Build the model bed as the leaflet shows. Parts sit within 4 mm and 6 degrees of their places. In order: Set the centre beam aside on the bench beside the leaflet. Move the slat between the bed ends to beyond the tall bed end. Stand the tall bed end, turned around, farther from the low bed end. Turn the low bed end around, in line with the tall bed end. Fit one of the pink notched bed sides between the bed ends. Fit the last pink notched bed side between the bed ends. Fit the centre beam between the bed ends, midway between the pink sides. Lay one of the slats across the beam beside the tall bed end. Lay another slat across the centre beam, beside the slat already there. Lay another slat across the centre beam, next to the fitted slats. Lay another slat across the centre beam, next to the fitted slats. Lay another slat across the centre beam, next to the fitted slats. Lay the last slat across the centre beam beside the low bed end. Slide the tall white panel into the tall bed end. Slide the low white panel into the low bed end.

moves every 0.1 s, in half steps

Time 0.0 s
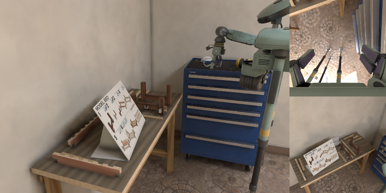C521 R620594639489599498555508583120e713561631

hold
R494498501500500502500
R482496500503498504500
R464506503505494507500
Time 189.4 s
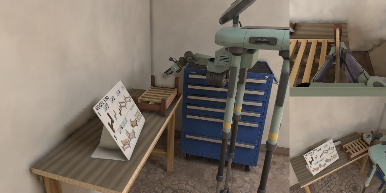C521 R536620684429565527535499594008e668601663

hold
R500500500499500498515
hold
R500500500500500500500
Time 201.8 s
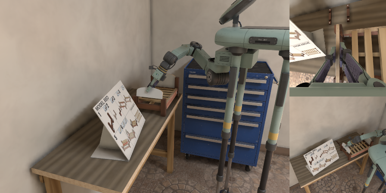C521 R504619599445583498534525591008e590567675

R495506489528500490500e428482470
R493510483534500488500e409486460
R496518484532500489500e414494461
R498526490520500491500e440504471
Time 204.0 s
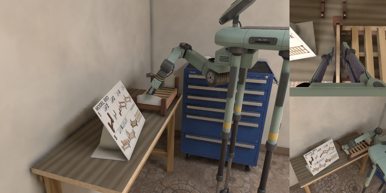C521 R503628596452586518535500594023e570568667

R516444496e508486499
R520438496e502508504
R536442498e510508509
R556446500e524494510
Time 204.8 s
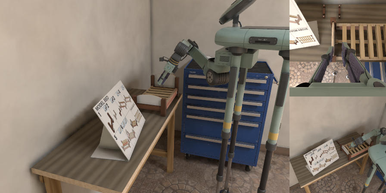C521 R525602595451586517535500594023e581563670

R559446501e541468500
R541466500e532474499
R522484500
hold
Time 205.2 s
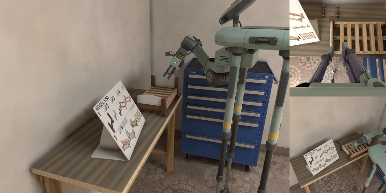C521 R532596595451586518535500594023e587558670

hold
hold
hold
hold
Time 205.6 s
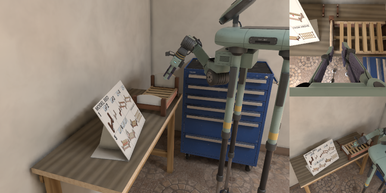C521 R532596595452586518535500594023e587558670

hold
hold
hold
hold
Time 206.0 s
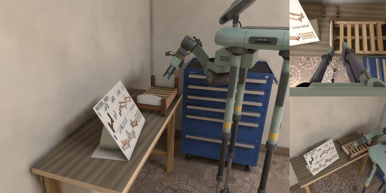C521 R532596595452586518535500594023e587558670

done
